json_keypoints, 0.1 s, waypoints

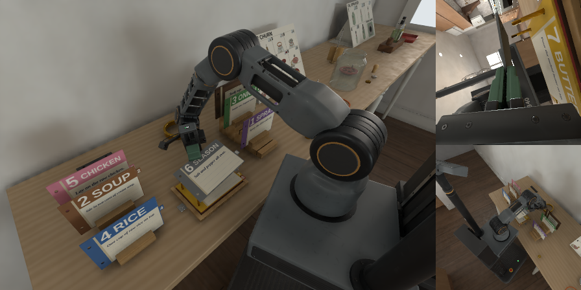R 427 19 949, -65 74 -17, 0 -22 -98, 2. Base. Camera 134 418 1445, 35 -65 -67, -89 -46 -1
{"arm": {"points": [504.8, -70.2, 969.0, 426.7, 21.2, 960.0, 426.6, 16.2, 938.3]}, "base": [0.0, 0.0, 0.000]}

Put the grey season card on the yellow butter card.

{"arm": {"points": [504.4, -70.9, 951.8, 426.4, 20.2, 941.0, 426.4, 15.7, 921.5]}, "base": [0.1, 0.0, 0.000]}
